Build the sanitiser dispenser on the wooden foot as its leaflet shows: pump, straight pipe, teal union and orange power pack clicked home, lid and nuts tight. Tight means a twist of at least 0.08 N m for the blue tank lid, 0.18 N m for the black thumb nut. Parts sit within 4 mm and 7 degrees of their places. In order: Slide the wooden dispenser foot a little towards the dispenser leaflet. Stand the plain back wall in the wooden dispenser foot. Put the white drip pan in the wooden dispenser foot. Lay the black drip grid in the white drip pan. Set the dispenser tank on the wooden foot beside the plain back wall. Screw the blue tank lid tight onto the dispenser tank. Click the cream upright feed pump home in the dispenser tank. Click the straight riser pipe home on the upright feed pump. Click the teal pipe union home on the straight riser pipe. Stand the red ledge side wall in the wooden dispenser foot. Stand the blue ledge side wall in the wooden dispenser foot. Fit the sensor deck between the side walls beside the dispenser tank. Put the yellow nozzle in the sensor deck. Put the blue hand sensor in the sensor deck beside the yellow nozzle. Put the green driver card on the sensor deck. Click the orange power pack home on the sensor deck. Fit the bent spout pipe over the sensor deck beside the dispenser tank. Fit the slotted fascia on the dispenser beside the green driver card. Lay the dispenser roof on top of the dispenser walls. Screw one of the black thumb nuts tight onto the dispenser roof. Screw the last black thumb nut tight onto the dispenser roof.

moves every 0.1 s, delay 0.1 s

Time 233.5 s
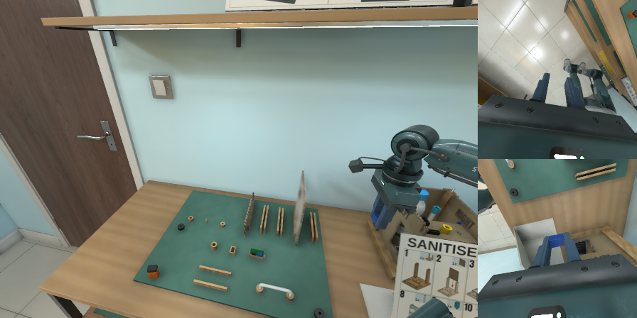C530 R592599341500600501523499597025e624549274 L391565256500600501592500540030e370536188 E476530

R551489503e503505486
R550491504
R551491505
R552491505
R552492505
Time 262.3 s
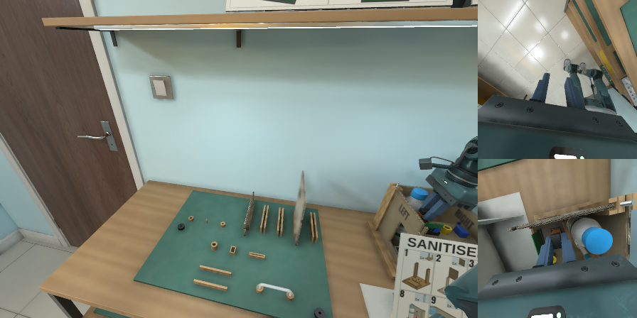C530 R632610356480598506521499598016e622547282 L391565257500600501592500540030e370536189 E476530

R500514500
R501515500
R501516500
R501518500
R501518500
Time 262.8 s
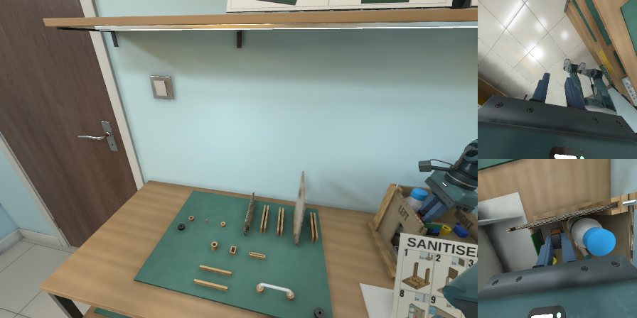C530 R633611357479598507521498598016e622547283 L391566257500600501592500540030e371536189 E476530

R500516500
hold
R501516500
R501516500499500500500
hold
hold
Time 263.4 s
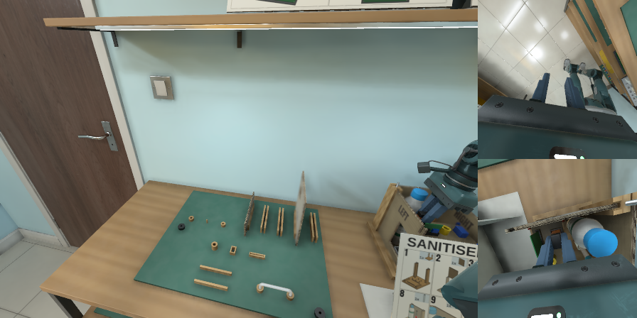C530 R633612357480598506521498598016e622547283 L391566257500600501592500540030e371536189 E476530

R501513500
R500509500
R500506500
R500504500
R500503500
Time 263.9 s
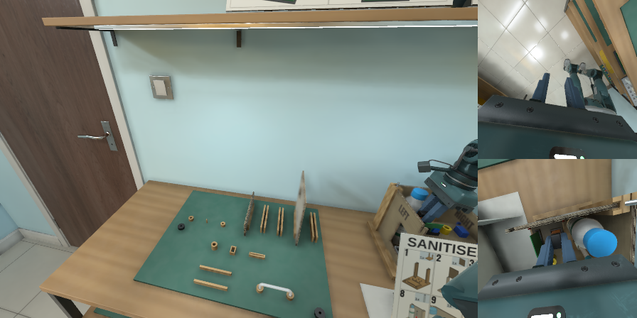C530 R632612356480598506521499598016e622547282 L391565257500600501592500540030e370536189 E476530

R500503500
R500503500
hold
hold
R500501500500500500510
hold
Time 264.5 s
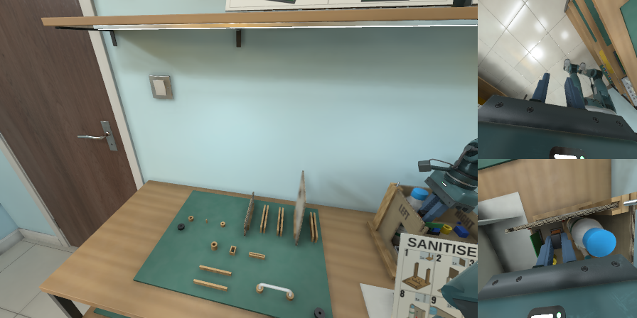C530 R632611356480598506521499598022e622547282 L391565256500600501592500540030e370536188 E476530

hold
R500500500
R500497500
R500487500
R498475499
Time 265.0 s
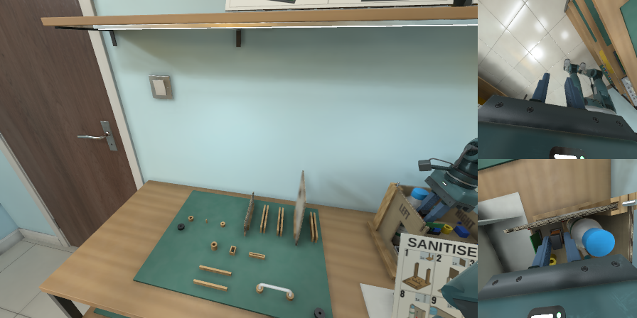C530 R632608356480598506521499598026e622547281 L391565256499600501592500540030e370536188 E476530

R490464497500500499500
R479464494499500498496
R465479490499500498500
R454496487499500498500
R450505486499501498500e505501486
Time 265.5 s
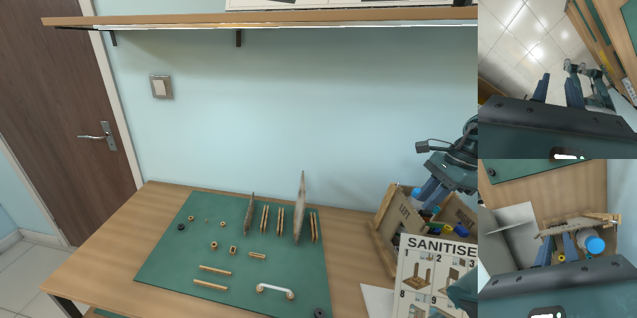C530 R615597351484599505522499598022e624546274 L391565256500600501592500540030e370536188 E476530

R449507485499501498500e503502491
R449508486499500498500e502501496
R448508485499500498500e501499501
R449508486499501498500e499499506
R449508486499501497500e498500511
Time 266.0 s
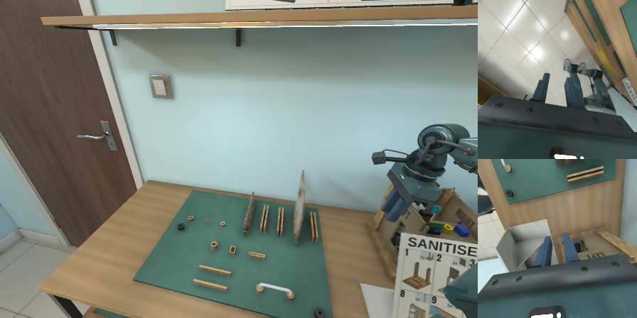C530 R590600345488599504523499597022e625546273 L391565256499600501592500540030e370535188 E476530

R450507486499500498500e496500516
R449507486499500498500e494500520
R449507486499501498500
R450507486499501497500
R449508486499500497500
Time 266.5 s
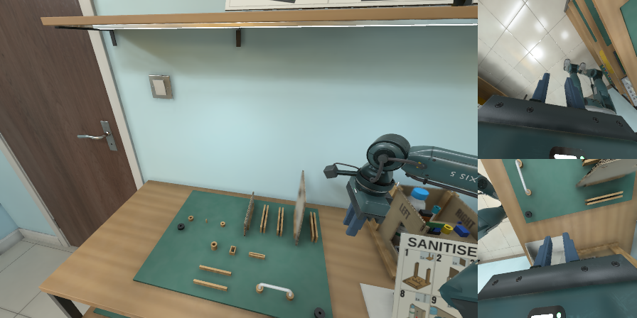C530 R562604337494600502524499597022e621546285 L391565256499600501592500540030e370536188 E476530

R451510487499500498500
R452514487499501498500
R454519487499501498500e473503540
R458526488499500498500
R462533490500500498500
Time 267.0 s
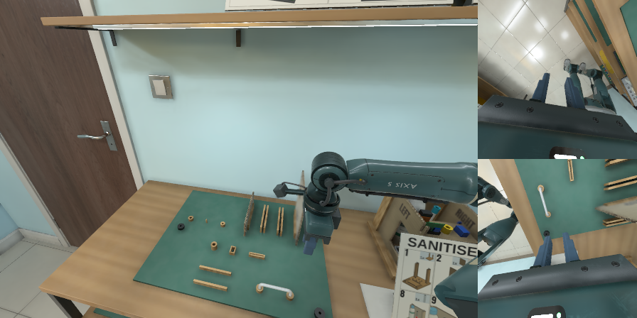C530 R535615330499600500524500597022e608548306 L391565256499600501592500540030e370536188 E476530

R469541491
R476546494500500499500
R485549496
R491545497
R496531499
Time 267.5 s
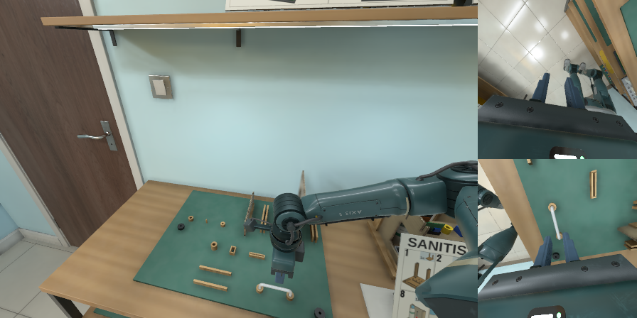C530 R525639327501600500524500597022e595558316 L391565256500600501592500540030e370536188 E476530

R499518500
R500509501
R500506500
hold
R500501500
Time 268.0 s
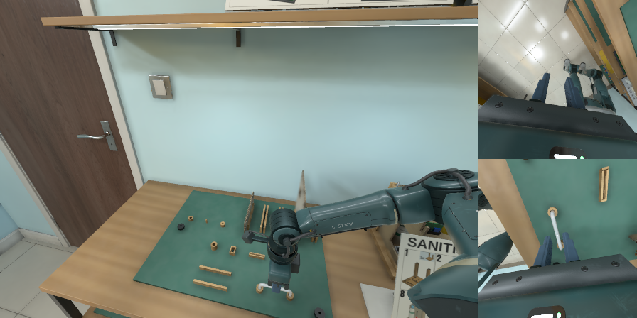C530 R525643328500600500524500597022e593560317 L391565256500600501592500540030e370536188 E476530

hold
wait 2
R500506500500501500496
R500511500
R500514500
R500512500e496502502
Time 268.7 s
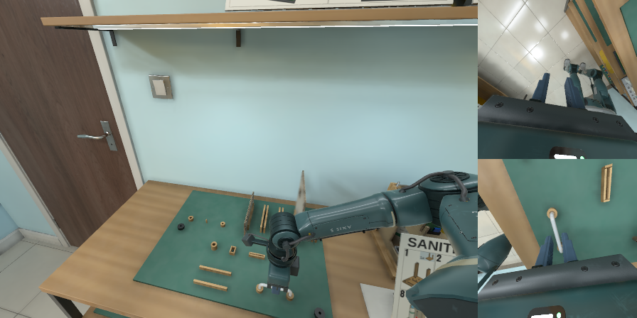C530 R524647328500600500525500597018e592562317 L391565256500600501592500540030e370536188 E476530

R500507500
hold
R500501500
R500500500500500500494
R500500500
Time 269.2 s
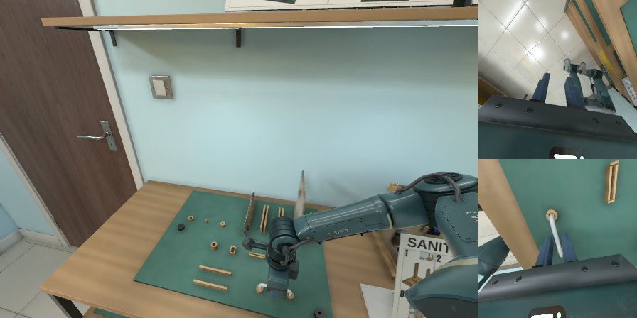C530 R524649328500600500525500597012e591563318 L391565256500600501592500540030e370536188 E476530

R500500500500500500496
hold
R500500500500500500497
hold
hold
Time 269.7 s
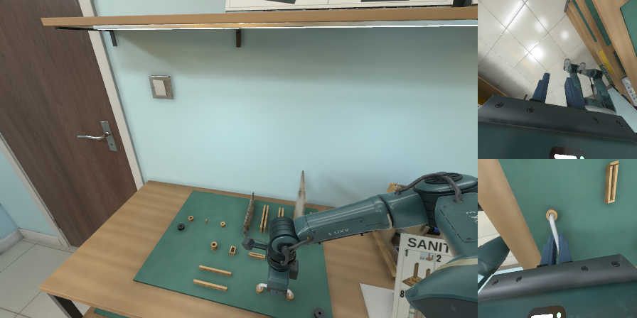C530 R524649328500600500525500597007e591563318 L391565256500600501592500540030e370536188 E476530

hold
R500488500
R502474501
R507462502500503500500
R515456504500506500500
R526458506500511500500
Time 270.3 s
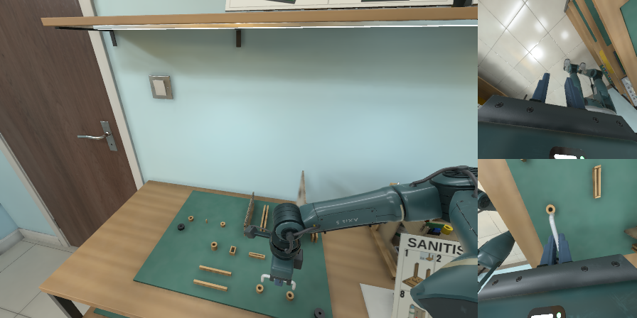C530 R529632329500600501531499595007e598556314 L391565256500600501592500540030e370536188 E476530

R535465508500515500500
R541473510500517500500
R544480511500518500500
R544483511499519500500
R544483512499519500500
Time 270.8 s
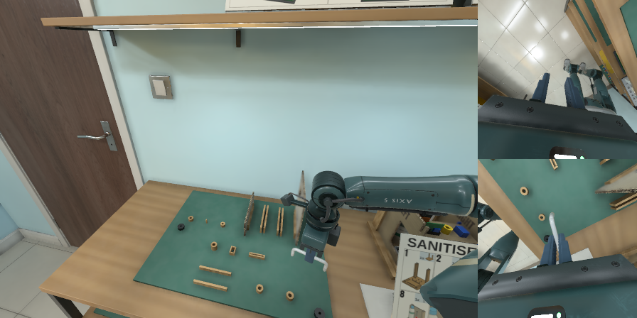C530 R550620333500600500558500582007e614549298 L391565256500600501592500540030e370536188 E476530

R544483512500518499500
R545483511500518499500
R544482511500518500500
R544482511500519500500
R544483511500519499500e509500478
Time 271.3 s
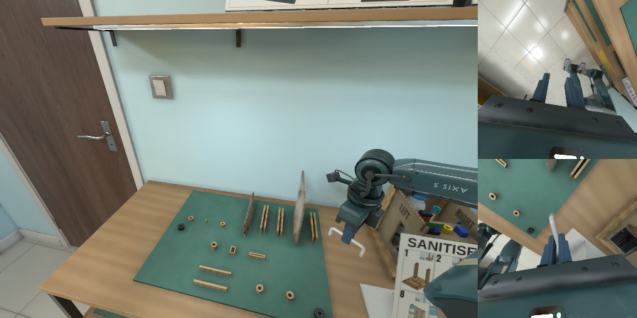C530 R576609340500600500584500554007e622545282 L391565256500600501592500540030e370536188 E476530

R545483511500518499500e508501482
R544482512500518500500e506501485
R544482512500519500500e503499489
R545483511500519500500e503500492
R545483511500518499500e501501495
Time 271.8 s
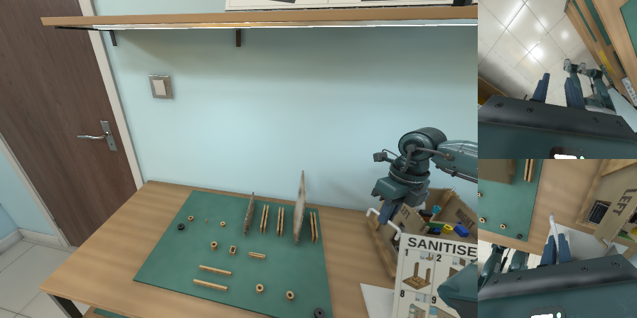C530 R600599345499600500598501522007e624545274 L391565256500600501592500540030e370536188 E476530

R544483511500518499500
R545482512500519499500
R544482512500519499500
R544483512500518499500
R545484512500518500500
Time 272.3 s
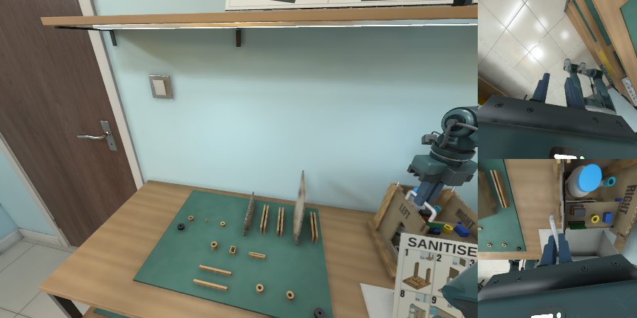C530 R625590351499600500599501487007e624545276 L391565256500600501592500540030e370536188 E476530

R544487511500518500500
R544497511500518499500
R541511511500517499500
R532528509500514499500
R521539506501509499500
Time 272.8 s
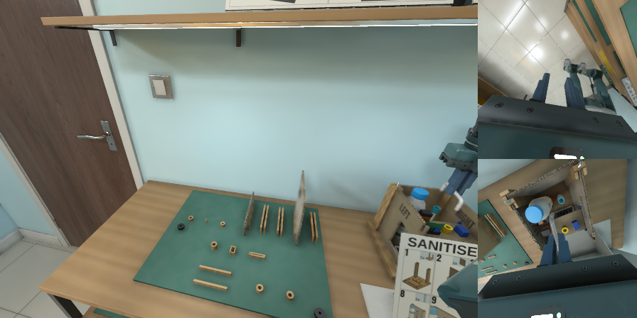C530 R644593356498600500592501460007e620545286 L391565256500600501592500540030e370536188 E476530

R511534503
R504521501500501499500
R500511500
R500506500
hold
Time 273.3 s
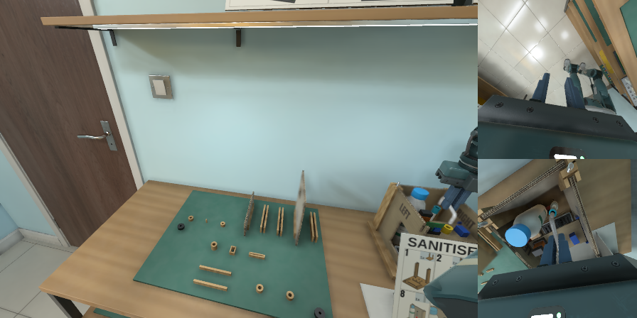C530 R647604357500600500590500457007e620546287 L391565256500600501592500540030e370536188 E476530

R500501500
hold
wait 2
R500502500
R500504500501499500500
R500505500
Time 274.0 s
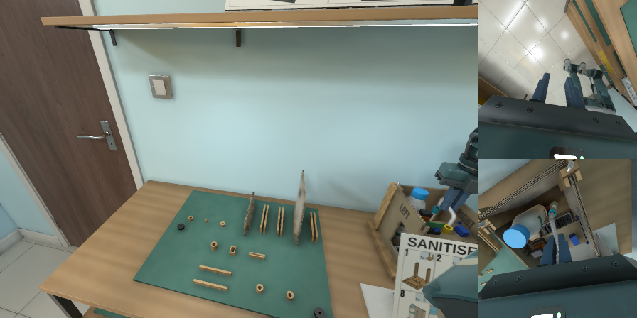C530 R647605357500600501590501457007e620546287 L391565256500600501592500540030e370536188 E476530

R500505499
R500505500
R501506500
R500506500
R500505500
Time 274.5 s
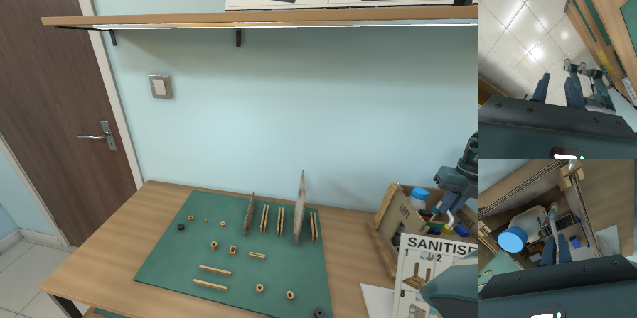C530 R647608357500600501591501457007e620546287 L391565256500600501592500540030e370536188 E476530

R500505500
R500506500
R500504500
R500500500
hold
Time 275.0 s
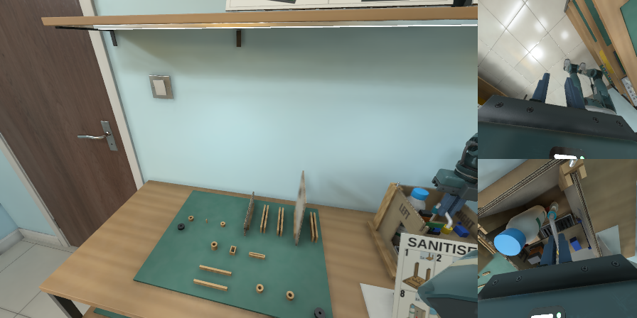C530 R647609357500600501591501458007e620546287 L391565256500600501592500540030e370536188 E476530

hold
hold
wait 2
R500500500500500500511
hold
hold
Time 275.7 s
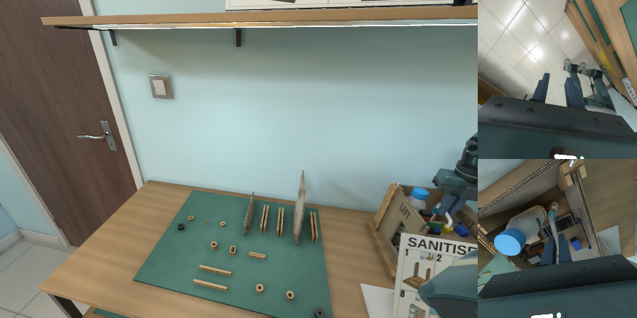C530 R647609357500600501591501457014e620546287 L391565256500600501592500540030e370536188 E476530

hold
R500496500
R500485500
R495474501501500500500
R481468502501499500500
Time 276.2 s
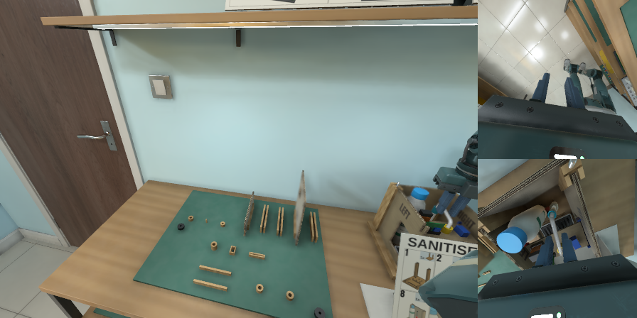C530 R647605357500600501590501457018e620545286 L391565256500600501592500540030e370536188 E476530

R466471503501498500503
R454484504502498499500
R448497505502498499500
R445501505502498500500
R446501505502498500500
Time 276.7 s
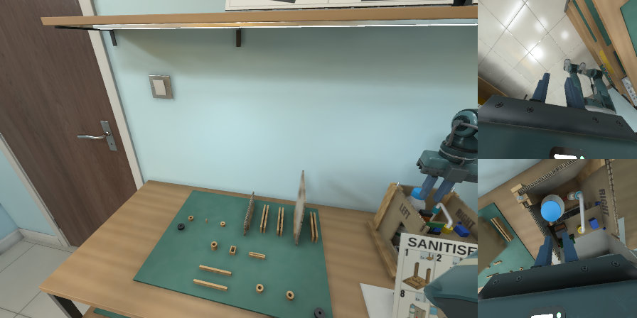C530 R625596359501600504592501461021e622544282 L391565256499600501592500540030e370536188 E476530

R445501505502498500500
R446502506501498500500
R446502508501498500500
R446502509502498500500
R446501511502498500500
